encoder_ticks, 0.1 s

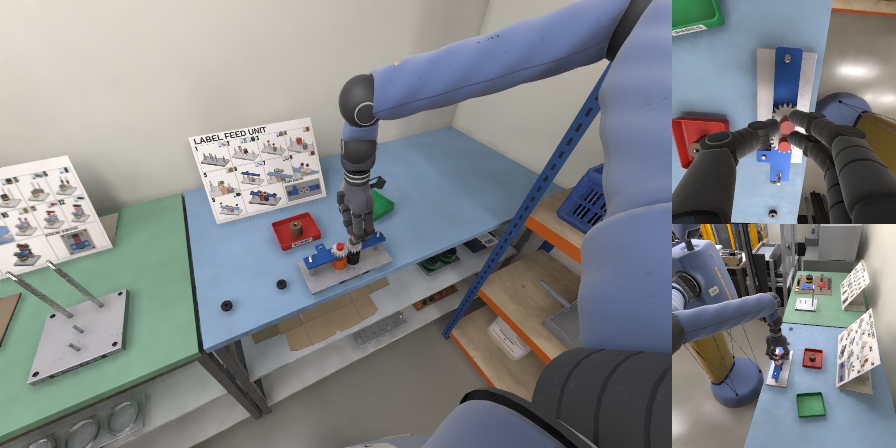R joints 116 46 -119 126 -72 8 -21, 616 -242 134, 0 0 -100, -99 -14 0, 9, tips 0 -16 176, 15 15 178, -15 16 178. Torso joints 705. Base. Camera 134 -32 674, 68 -22 -70, -32 -95 0
3365,2569,690,3481,1234,2142,1810,9,0,-16,176,15,15,178,-15,16,178,705,0,0,2048

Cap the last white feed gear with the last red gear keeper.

3365,2569,690,3481,1234,2142,1810,0,0,-13,175,15,13,177,-15,13,177,705,0,0,2048
